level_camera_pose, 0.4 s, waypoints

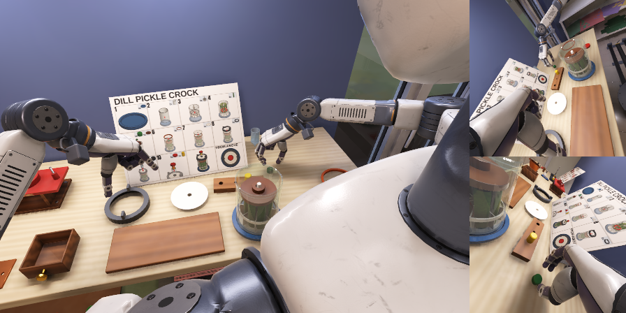R 112 568 674, 0 100 0, -100 0 7, 33, tips 15 23 124, 24 70 126, 6 71 125, -10 40 66, -22 39 59. L -245 404 424, 0 100 1, -70 0 -71, 71, tips 16 12 123, 15 -105 124, 6 -44 74, -10 -40 66, -21 -39 60. Base. Camera 621, -1 63 78, 100 2 0
R528642419500600500400500507033t500500500i500500500m500500500r500500500l500500500 L439601356500600501430500429071t500500500i500500500m500500500r500500500l500500500 B500500500

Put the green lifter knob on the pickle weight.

R528652419500600500400500507033 Li501500500m500501499
